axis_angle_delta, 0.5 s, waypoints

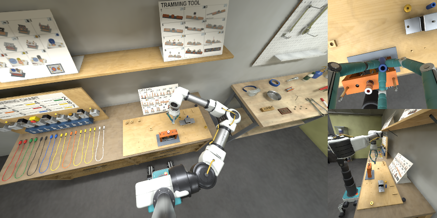R 448 -184 242, 1 0 -100, -68 -73 -1, 10, tips 0 -12 198, 11 6 199, -9 5 199. Base. Camera 50 -23 1090, 53 -11 -84, -21 -98 0

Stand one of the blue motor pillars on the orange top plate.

position: -8.9 -1.6 2.2; rotation: 0.00 0.07 1.00 11.8; gripper: 0.0; thumb: 0.0 0.9 -0.3; index: -1.4 -0.8 -0.6; middle: 1.4 -0.7 -0.6
base: 0.0 0.0 0.0
